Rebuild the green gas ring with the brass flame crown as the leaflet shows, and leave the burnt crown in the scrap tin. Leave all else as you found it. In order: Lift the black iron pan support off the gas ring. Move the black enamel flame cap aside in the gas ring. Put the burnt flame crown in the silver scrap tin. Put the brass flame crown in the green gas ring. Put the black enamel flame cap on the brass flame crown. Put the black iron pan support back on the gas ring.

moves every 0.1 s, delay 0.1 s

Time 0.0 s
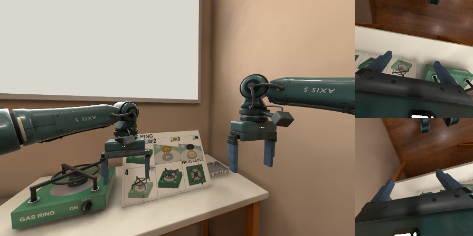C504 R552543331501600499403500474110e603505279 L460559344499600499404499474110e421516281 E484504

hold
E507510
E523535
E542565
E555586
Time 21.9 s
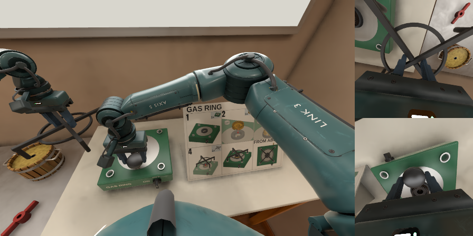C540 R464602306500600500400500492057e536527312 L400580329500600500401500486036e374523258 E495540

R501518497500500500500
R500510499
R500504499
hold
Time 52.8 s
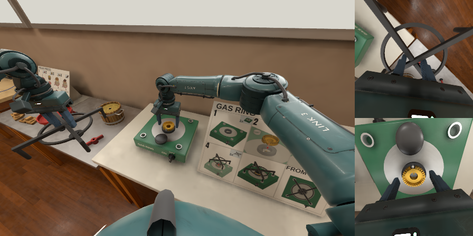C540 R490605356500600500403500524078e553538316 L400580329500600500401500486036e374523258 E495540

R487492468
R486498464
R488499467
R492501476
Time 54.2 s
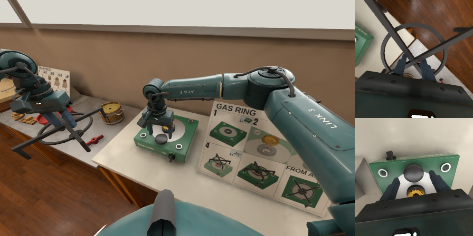C540 R483604338500600500403500524078e554535316 L400580329500600500401500486036e374523258 E495540

R501513500
R500511500
R500508500
R500504499
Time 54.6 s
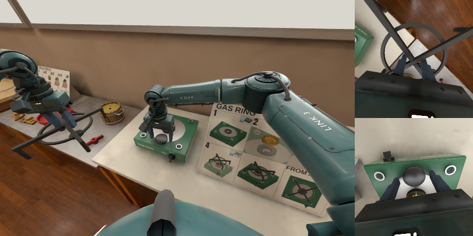C540 R483609338500600500403500524078e554538316 L400580329500600500401500486036e374523258 E495540

hold
hold
hold
R500499500500500500460
R500499500500500500460
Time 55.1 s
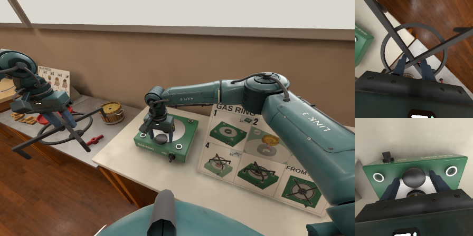C540 R483610338500600500403500524078e553538316 L400580329500600500401500486036e374523258 E495540

R500499500500500500460
R501500500500500500460
R501500500500500500460
R501500500500500500490
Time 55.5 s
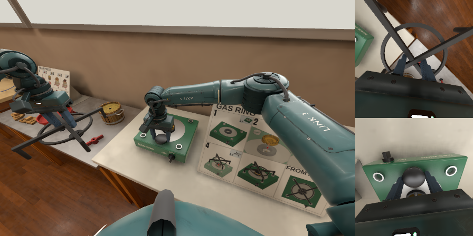C540 R483609338500600500403500524056e553538316 L400580329500600500401500486036e374523258 E495540

R500497499500500500490
R500491499500500500490
R500482500e500487499
R501475501
R504477508
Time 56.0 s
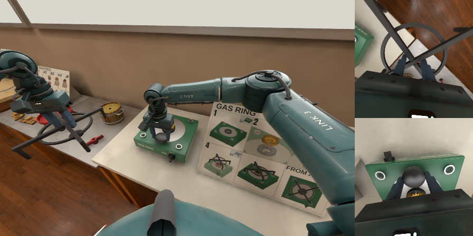C540 R483607338500600500403500524056e553536316 L400580329500600500401500486036e374523258 E495540

R508487520
R513495532
R516499540
R514501536
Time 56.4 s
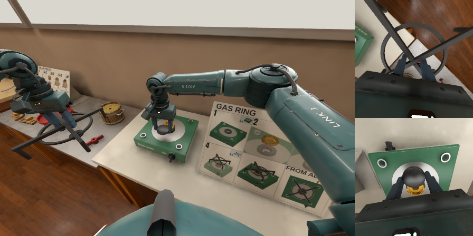C540 R486600346500600499403500524056e554534316 L400580329500600500401500486036e374523258 E495540

R510504524
R505503511
R502501504
hold
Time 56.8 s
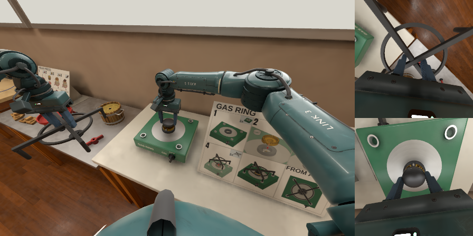C540 R491602357500600499403500524056e553536316 L400580328500600500401500486036e374523258 E495540

hold
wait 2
R500500499
R499502499
R499505500
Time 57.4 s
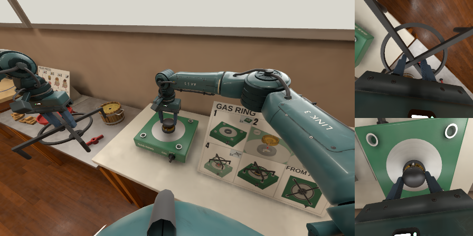C540 R491602357500600500403500524056e553537316 L400580329500600500401500486036e373523258 E495540

R500506500
R500506500
R501504500
hold
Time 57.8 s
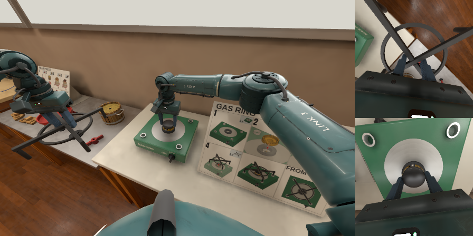C540 R490605357500600500403500524056e552538316 L400580329500600500401500486036e373523258 E495540

hold
R500501499500500500522
hold
hold
hold
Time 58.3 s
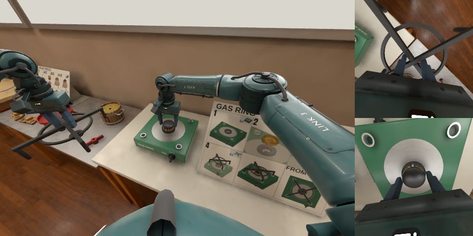C540 R490605357500600500403500524063e552538316 L400580329500600500401500486036e373523258 E495540

hold
hold
R501496500 L503497502
R501490499 L506498507500501500500
R502486494 L514500516500502500500
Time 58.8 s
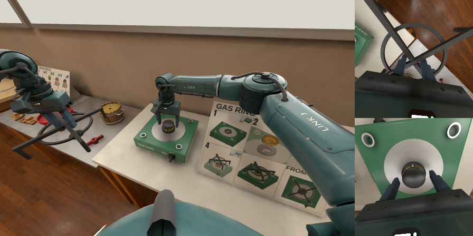C540 R490605357500600500403500524078e552538316 L400580329500600500401500486036e374523258 E495540

R503485484 L522501526500503500500
R505488471 L531502532500505500500
R508492459 L536502535501507500500
R510495451 L540503535501508500500
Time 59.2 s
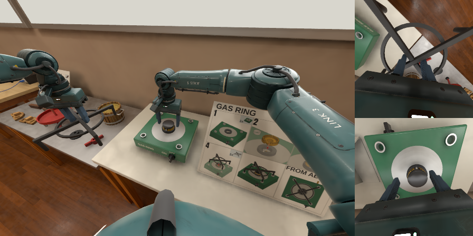C540 R491599351500600500403500524078e557534316 L408582338500600499400500490036e380521269 E495540

R510495448e524486496 L542503533501508500500e533497537
R509495448 L545503530501509500500e535498535
R510495447 L546503526501509501500e536501532
R510496449 L548504522500510500500e536503528
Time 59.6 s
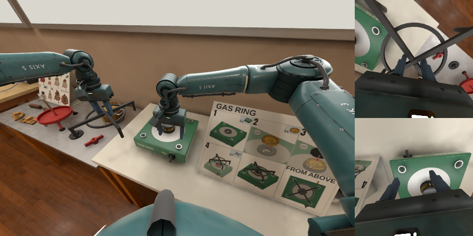C540 R495597330500600500403500524078e567529314 L426584353500600500400500503036e394521285 E495540

R509497453 L550503518500510500500e536504525
R506497462 L552503514501510500500e536503522
R504498474 L553503509501509500500e536502519
R503499485500500500500 L553503505501509500500e535502516
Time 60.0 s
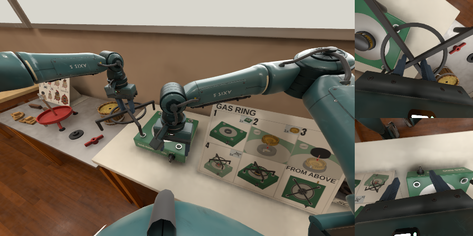C540 R498595311500600500403500524078e572525312 L447587361500600500401500517036e409522296 E495540

L553503501500509500500e534504514
L553504497500509500500e533504511
L553504493500508500500e533503509
L549503491501506500500e530502507
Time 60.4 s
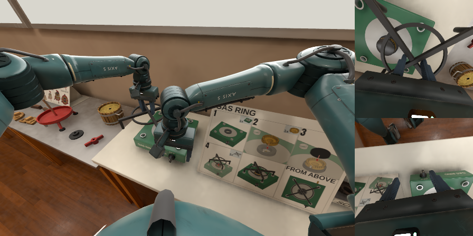C540 R499595307500600500403500524078e573524312 L469590361500600500405500530036e424524302 E495540

L543503490501505500500e526502505
L531505492e519502503
L517508495e510504502
L506506498e503504501
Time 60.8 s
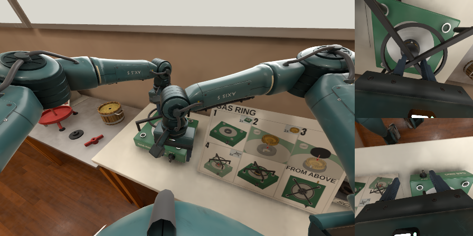C540 R499595307500600500403500524078e572524312 L487593358500600500407500537036e435526305 E495540

L502502499500501500500e502502501
Le501499500
L500497499
hold
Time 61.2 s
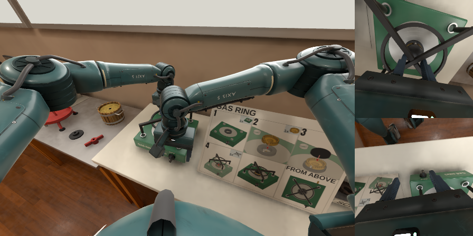C540 R499595307500600500403500524078e572525312 L489595357500600500407500537036e436527305 E495540

hold
hold
hold
L500499499
L500502498
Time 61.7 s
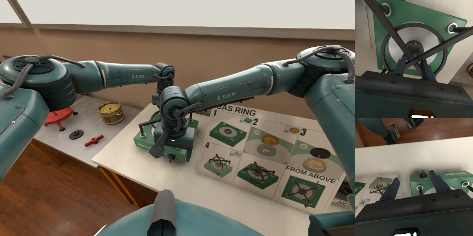C540 R499595307500600500403500524078e572525312 L489595357500600500407500537036e436527305 E495540

L500506498
L500507499
L500507499
L500504499
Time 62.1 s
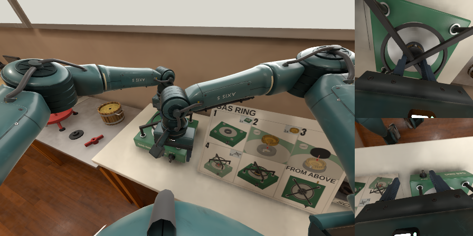C540 R499595307500600500403500524078e572525312 L489599357500600500407500537036e436529305 E495540

hold
hold
L500498500500500500500
hold
hold
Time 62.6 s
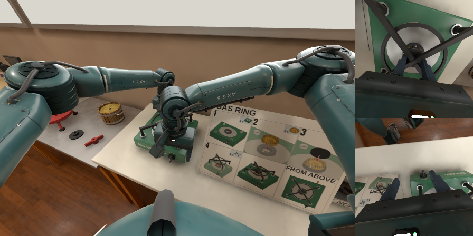C540 R499595307500600500403500524078e572525312 L489600357500600500407500537036e436530306 E495540

L500500500500500500523
hold
L500501499
hold
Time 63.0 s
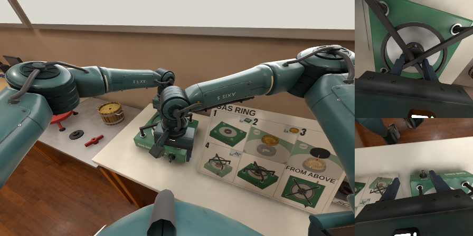C540 R499595307500600500403500524078e572525313 L489600357500600500407500537050e436530306 E495540

hold
hold
L500499500
L500494500
L499486499
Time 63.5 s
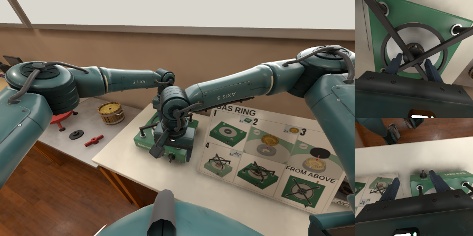C540 R499595307500600500403500524078e572525312 L489600357500600500407500537059e436530306 E495540

L498472497
L496461495e493476493
L491455489
L485457482
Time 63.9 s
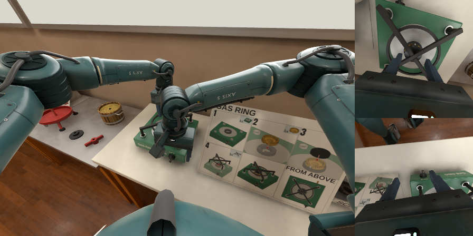C540 R499595307500600500403500524078e572525312 L488590356500600500407500537059e434524304 E495540

L479464475
L477474473500500500500
L482484478
L488492485
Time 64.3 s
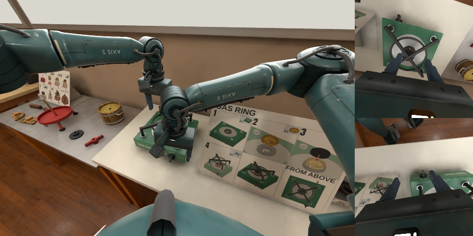C540 R499595307500600500403500524078e573525313 L480574347500600500407500537059e423514298 E495540

L494498493
L498500498
hold
hold
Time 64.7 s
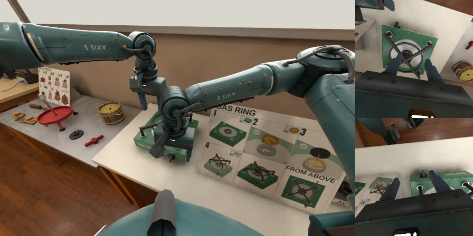C540 R499595307500600500403500524078e573525312 L477572343500600500407500537059e418512296 E495540

hold
hold
hold
hold
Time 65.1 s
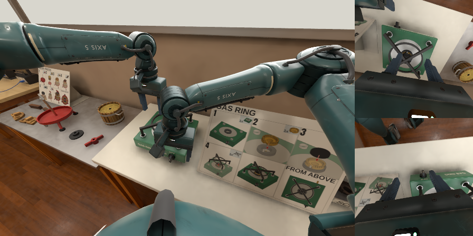C540 R499595307500600500403500524078e572525312 L477572343500600500407500537059e418512296 E495540

hold
hold
hold
hold
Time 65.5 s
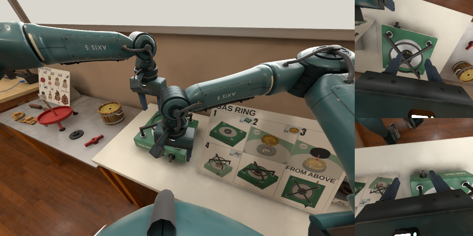C540 R499595307500600500403500524078e572525312 L477572343500600500407500537059e418512296 E495540

done
